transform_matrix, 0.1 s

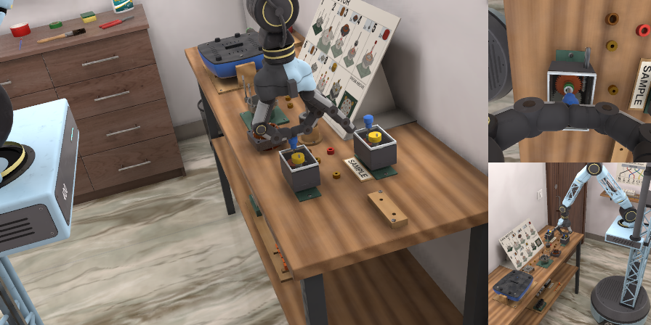R 583 157 106, 2 0 -100, 100 1 2, 0, tips 0 -11 150, 30 117 163, 0 7 151, -30 116 164. Camera 345 -730 615, 12 85 -51, 96 -24 -16
matrix: -0.006 1.000 0.018 0.583 1.000 0.005 0.004 0.157 0.004 0.018 -1.000 0.106; gripper: 0.000; thumb: 0.000 -0.011 0.150; index: 0.030 0.117 0.163; middle: 0.000 0.007 0.151; ring: -0.030 0.116 0.164

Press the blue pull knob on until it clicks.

matrix: -0.005 1.000 0.012 0.582 1.000 0.005 0.003 0.157 0.002 0.012 -1.000 0.091; thumb: 0.000 -0.002 0.150; index: 0.030 0.109 0.169; middle: 0.000 -0.009 0.146; ring: -0.030 0.108 0.169
